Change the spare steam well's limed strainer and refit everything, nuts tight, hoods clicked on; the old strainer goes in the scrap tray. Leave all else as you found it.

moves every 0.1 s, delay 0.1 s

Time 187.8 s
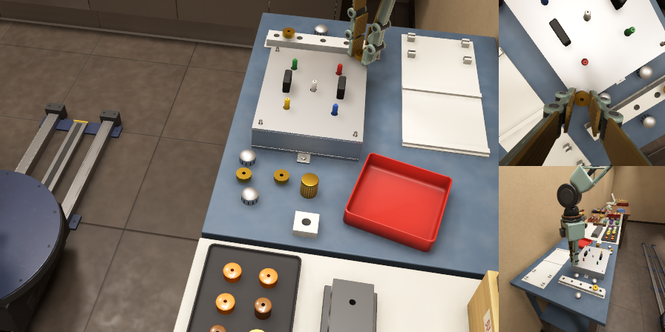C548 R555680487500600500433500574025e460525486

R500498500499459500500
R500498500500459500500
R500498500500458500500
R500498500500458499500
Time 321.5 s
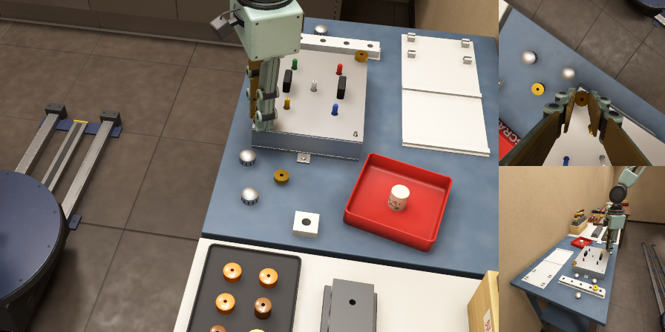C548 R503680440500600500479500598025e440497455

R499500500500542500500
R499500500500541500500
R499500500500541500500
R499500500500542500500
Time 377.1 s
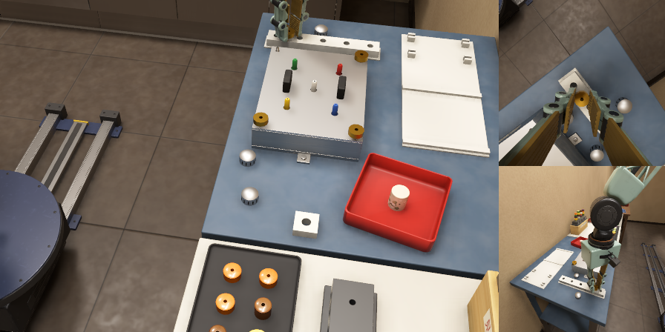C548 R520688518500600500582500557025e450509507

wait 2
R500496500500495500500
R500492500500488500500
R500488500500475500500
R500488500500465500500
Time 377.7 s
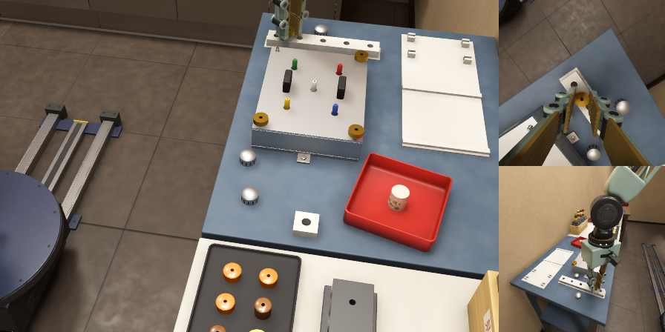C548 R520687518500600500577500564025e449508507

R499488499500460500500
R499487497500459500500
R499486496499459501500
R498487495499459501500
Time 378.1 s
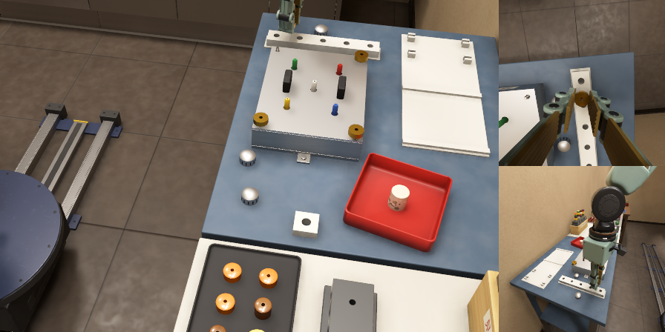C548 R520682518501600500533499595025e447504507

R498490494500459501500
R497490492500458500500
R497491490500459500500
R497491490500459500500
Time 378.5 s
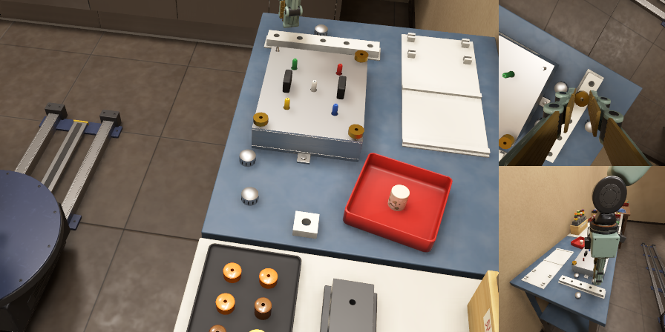C548 R519677515500600500473500596025e445501505

R498493490500459500500
R497495490499460501500
R496496489499460500500
R496497488499461500500
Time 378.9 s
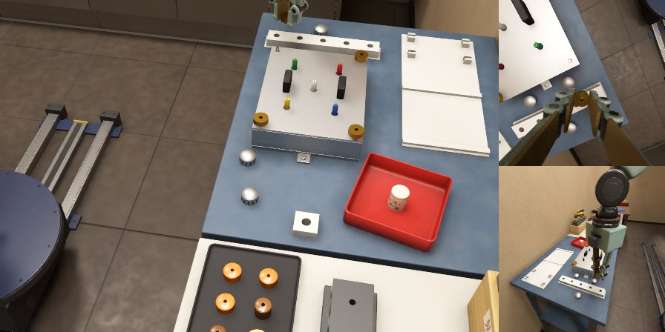C548 R518674511500600500423500564025e443498502

R496497487500461500500
R497497488500461500500
R497498488500460500500
R496498488499460500500
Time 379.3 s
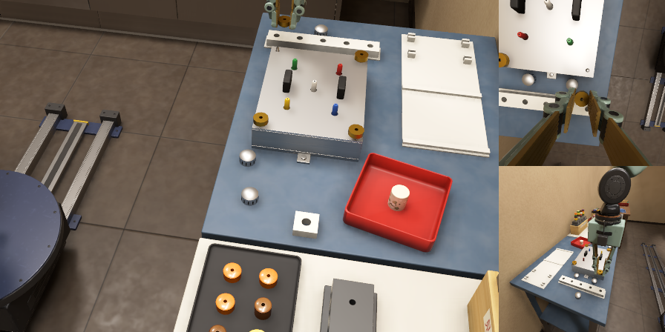C548 R516673506500600500401500513025e442496499

R496499488499460500500
R496500488499460501500
R496500488500460501500
R496501488500461501500
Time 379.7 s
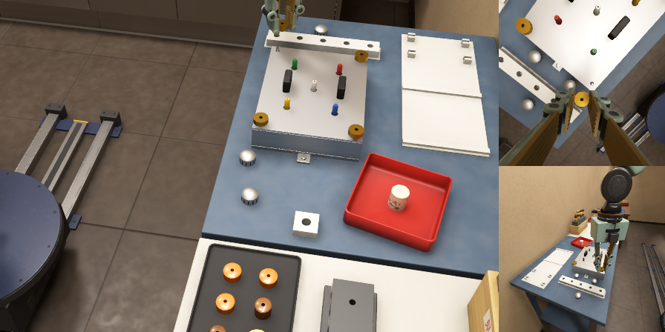C548 R514672501500600500411500455025e441495496

R497502489500460500500
R497505489500460500500
R497508491499463500500
R498510494500471500500
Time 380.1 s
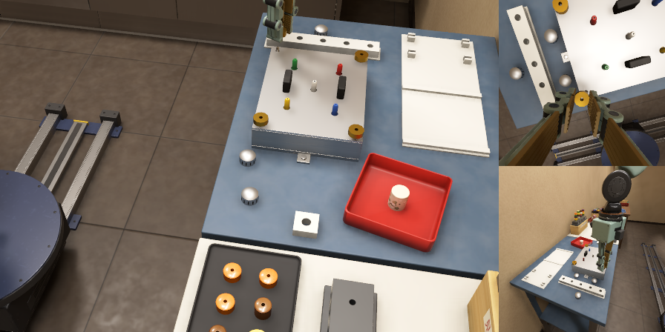C548 R513673496500600500450500414025e442495493

R499508497500482500500
R500504499500491500500
hold
hold
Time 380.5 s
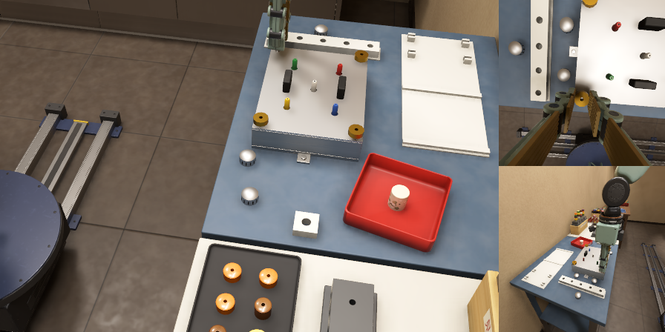C548 R512676494500600500478500403025e443496491

hold
R500502500
R500504500
R500506500
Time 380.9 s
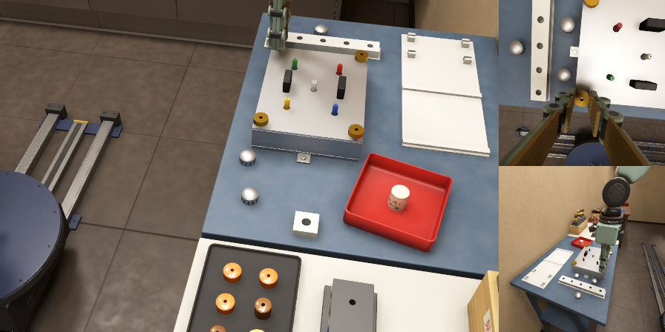C548 R512677495500600500478500402025e443497492

R499505500
R499505500
R500504500
hold
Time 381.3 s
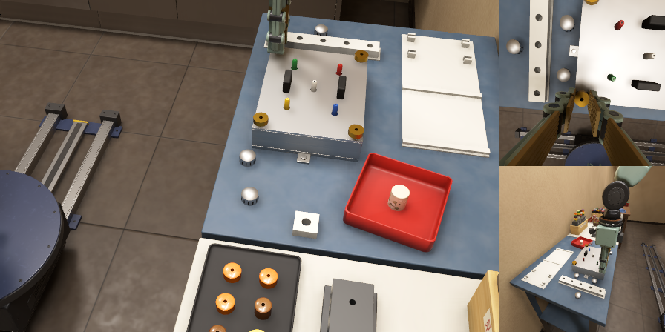C548 R512679495500600500478500402025e444498492

R500501500
hold
hold
R500500500500517499500
R500501500500534500500
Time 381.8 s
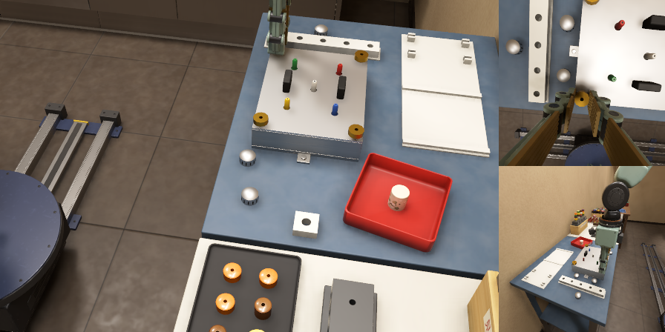C548 R512679495500600500476500403025e444498492

R500501500500541500500
R500501500500542500500
R500500500500542500500
R500500500500542500500
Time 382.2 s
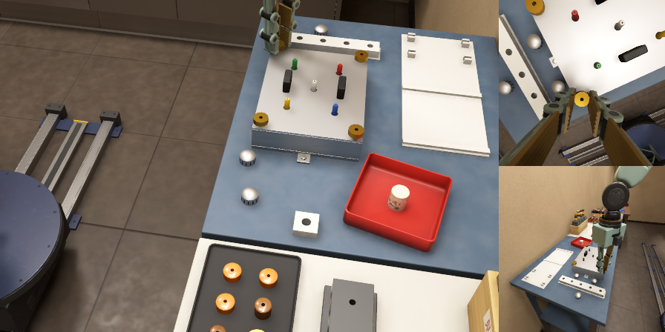C548 R512679495500600500425500434025e444498492

R500500500500541499500
R500500500500542500500
R500501500500542500500
R500501500500541499500
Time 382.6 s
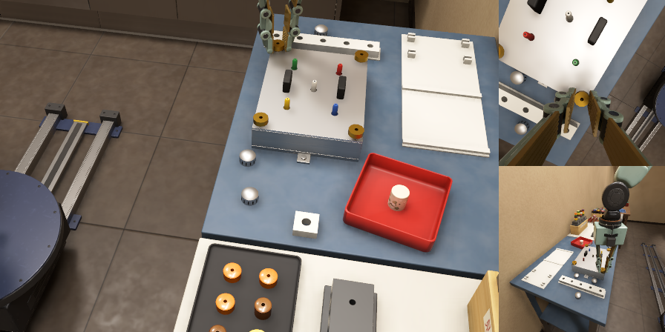C548 R512679495500600500401500488025e444498492

R500501500500541499500
R500501500501542500500
R500501500500542500500
R500501500500542499500
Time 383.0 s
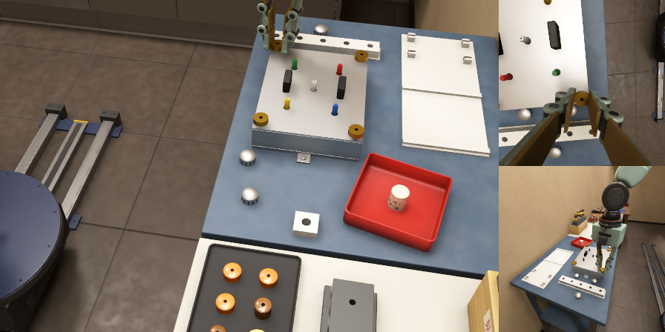C548 R512679495500600500412500547025e445498492

R500501500500542499500
R500500500501542500500
R500500500500542500500
R500500500500542500500
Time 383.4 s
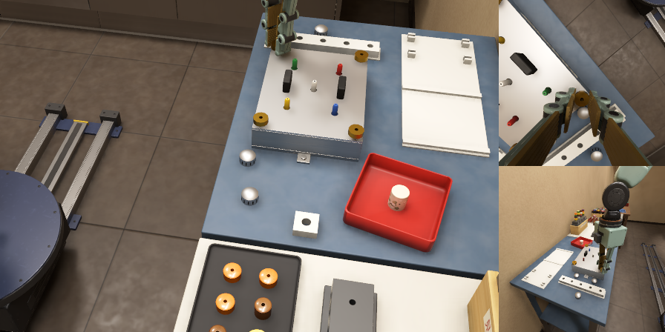C548 R512679495500600500455500589025e444498492

R500500500501542500500
R500500500501542500500
R500500500500542500500
R500500500501542500500
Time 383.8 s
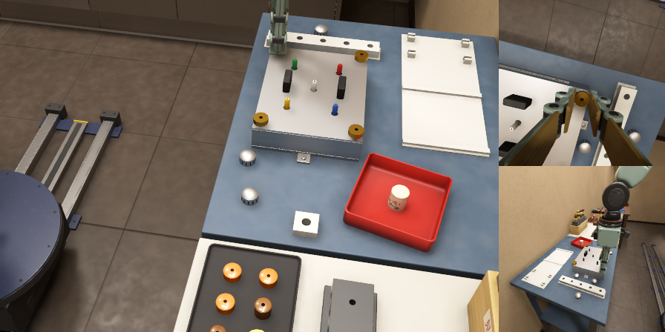C548 R512680495500600500514500599025e444498492

R500500500501542500500
R500500500501542500500
R500500500501542500500
R500500500501542500500
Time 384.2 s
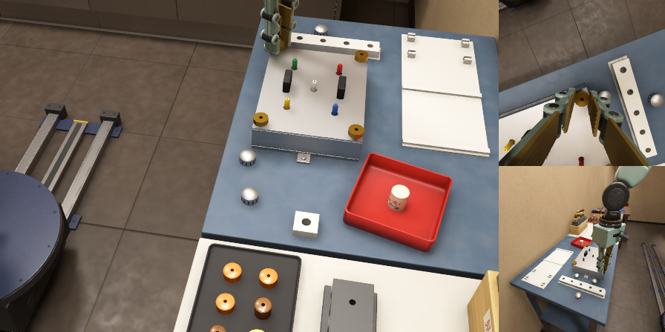C548 R512680495500600500569500573025e444498492

R500500500501542500500
R500500500501542500500
R500500500501542500500
R500500500501541500500
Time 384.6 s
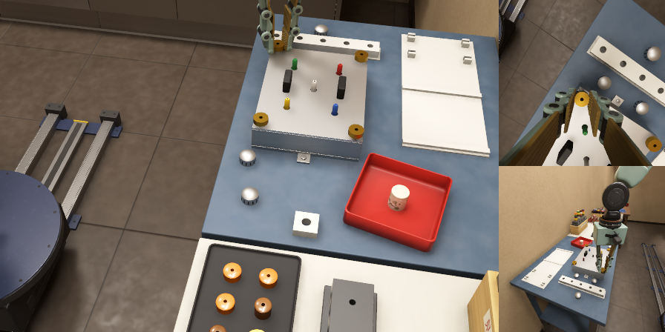C548 R512680495500600500598500520025e444498492

R500500500501542500500
R500500500501542500500
R500500500501542500500
R500500500501542500500
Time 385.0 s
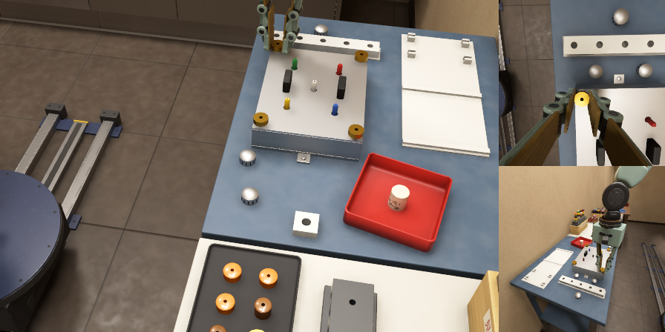C548 R512680495500600500592500460025e444498492

R500500500501542500500
R500500500501542500500
R500500500501541500500
R500500500501536500500
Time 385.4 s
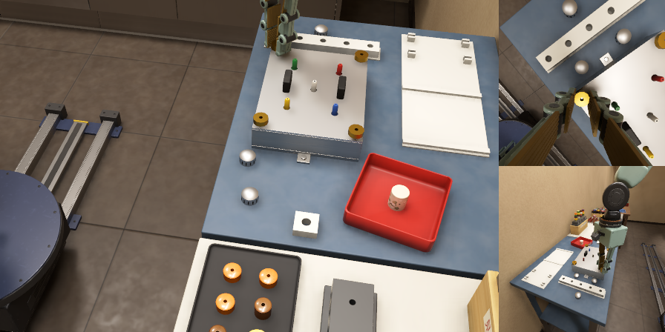C548 R512680495500600500552500415025e444498491

R500500500501520500500
hold
hold
R500500500500501500510
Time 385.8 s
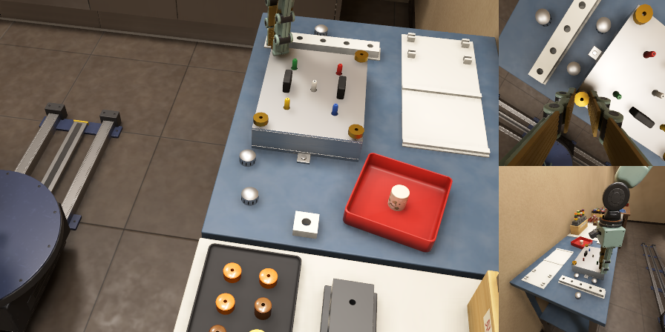C548 R512680495500600500529500404025e444498491

hold
R500500500500500500500
hold
R500500500500499500500
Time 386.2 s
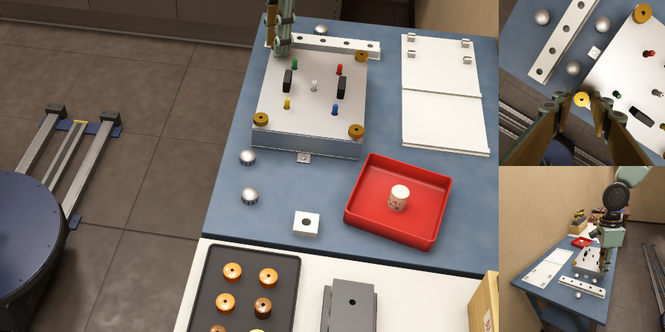C548 R512680494500600500528500404035e444498492

R500501500500486500500
R500500500500470500500
R500500500500460500500
R500500500500458500500
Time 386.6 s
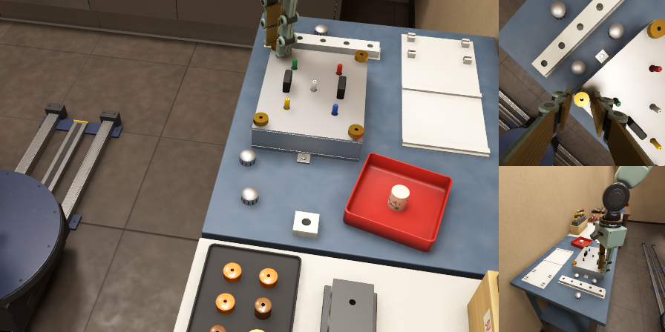C548 R512680495500600500554500416035e444498492

R500500500500458500500
R500500500500458500500
R500500500500459500500
R500500500500459500500
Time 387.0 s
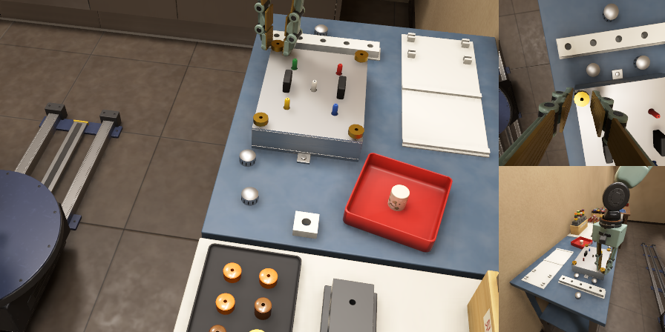C548 R512680495500600500593500462035e444498492

R500500500500458500500
R500500500499458500500
R500500500499458500500
R500500501500458500500
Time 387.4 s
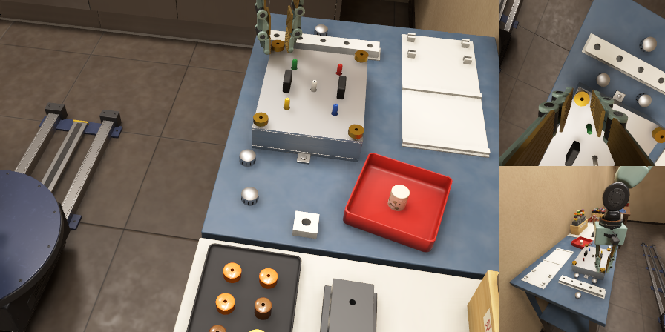C548 R512680495500600500598500522035e444498492

R500500500500458500500
R500500500500458500500
R500500500500459500500
R500500500500459500500
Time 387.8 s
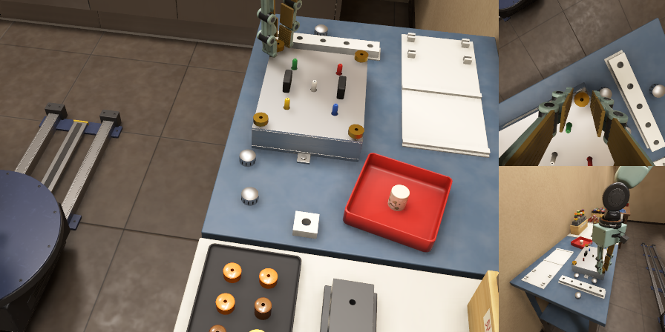C548 R512680495500600500567500574035e444498492

R500500500500458500500
R500500500500458500500
R500500500500459500500
R500500500499458500500
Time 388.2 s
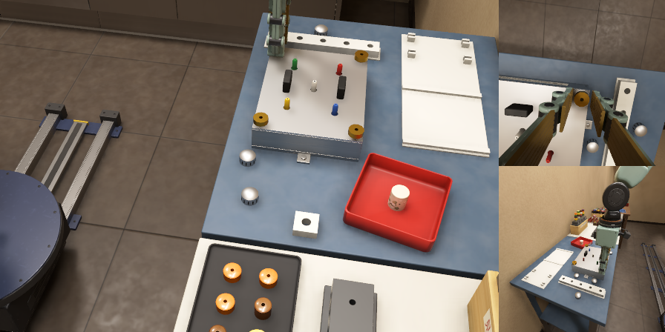C548 R512680495500600500512500599035e444498492

R500501500499458500500
R500500500500458500500
R500500500500458500500
R500500500500459500500
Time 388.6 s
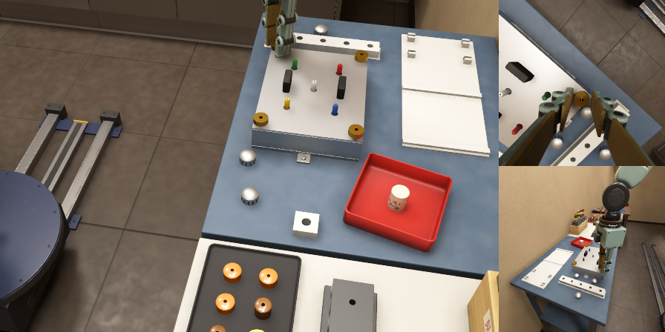C548 R512680495500600500452500588035e445499492

R500500500500459500500
R500500500500458500500
R500500500500458500500
R500500500500458500500
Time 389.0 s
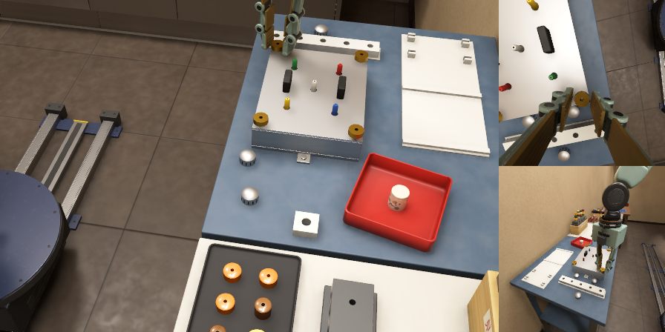C548 R512680495500600500411500545035e445498492

R500500500500458500500
R500500500500459500500
R500500500500462500479
R500500500500475500500
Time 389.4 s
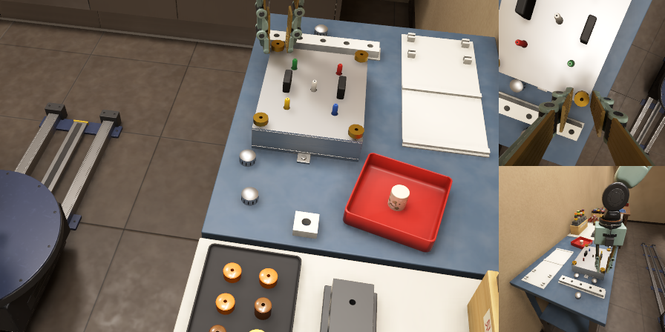C548 R512680495500600500401500486035e445498492

hold
hold
R500500500
hold
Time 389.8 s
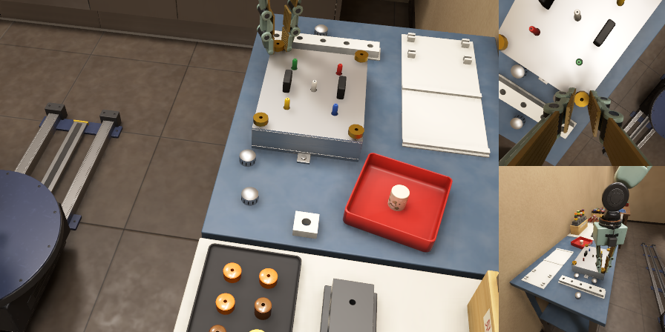C548 R512680495500600500404500471025e445499492

R500500500500503500500
R500500500500517500500
R500500500500533500500
R500500500500541500500
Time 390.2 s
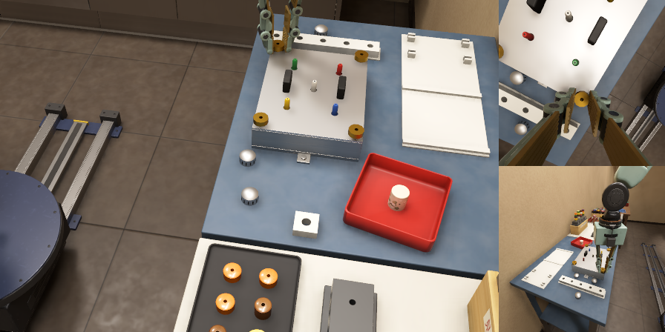C548 R512680495500600500400500495025e445499492

R500500500500541500500
R500500500500541500500
R500500500500542500500
R500500500500542500500
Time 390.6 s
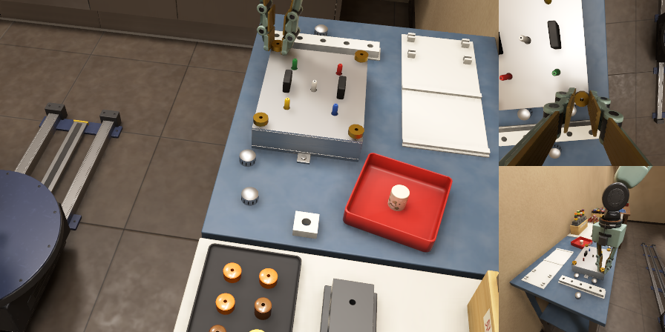C548 R512680495500600500411500547025e445499492

R500500500500542500500
R500500500500542500500
R500500500500542500500
R500500500500542500500
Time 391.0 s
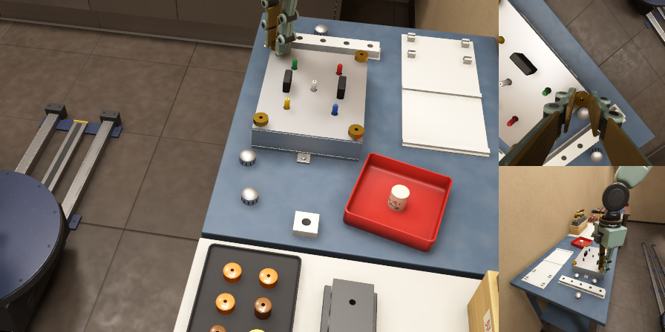C548 R512680495500600500454500589025e445499492

R500500500500541500500
R500500500500541500500
R500500500500542500500
R500500500500542500500
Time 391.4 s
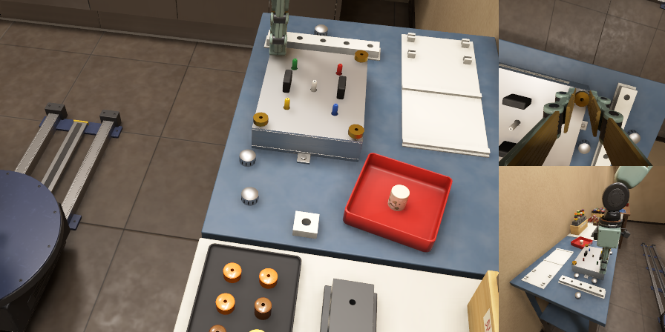C548 R512680495500600500514500599025e445499492

R500500500500541500500
R500500500500542500500
R500500500500542500500
R500500500501542500500
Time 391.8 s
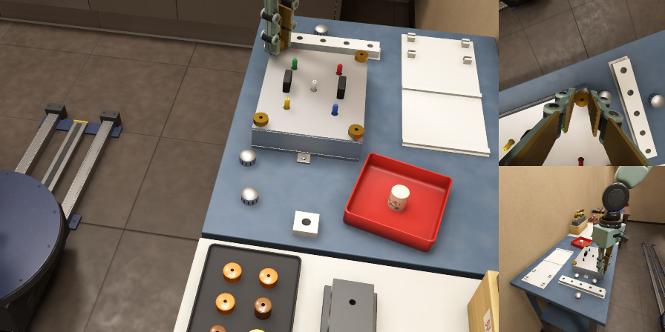C548 R512680495500600500568500573025e445499492

R500500500500542500500
R500500500500542500500
R500500500501542500500
R500500500500542500500
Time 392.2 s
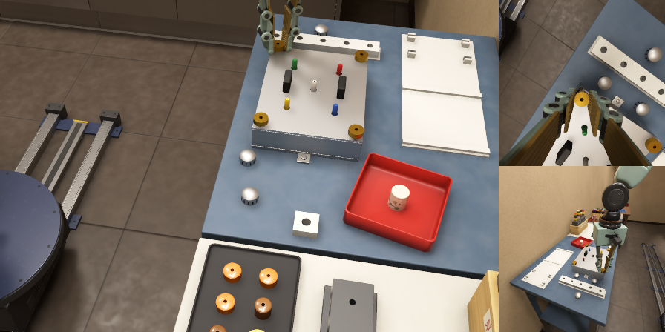C548 R512680495500600500598500521025e445499492

R500500500500542500500
R500500500500542499500
R500500500501542499500
R500500500500541500500
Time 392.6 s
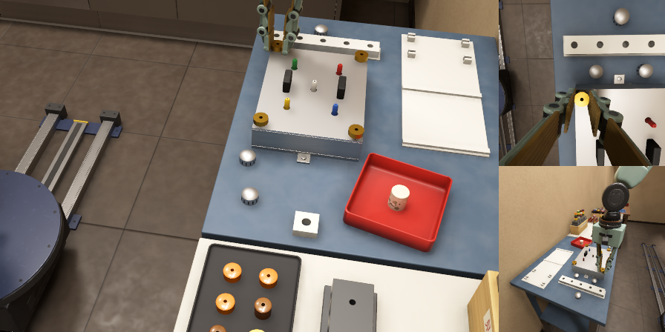C548 R512680495500600500592500461025e445499492

R500500500500542500500
R500500500500542500500
R500500500500542499500
R500500500500537499500
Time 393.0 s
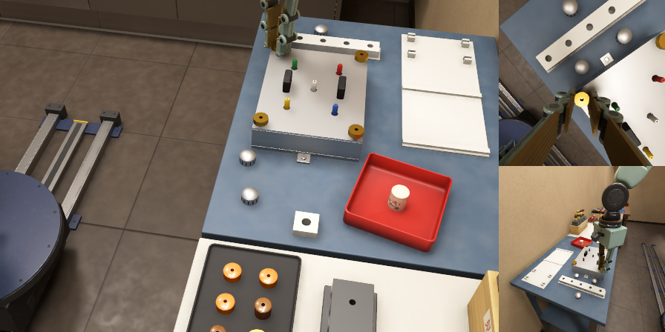C548 R512680495500600500553500415025e445499492

R500500500500521500500
R500500500500507500500
hold
hold
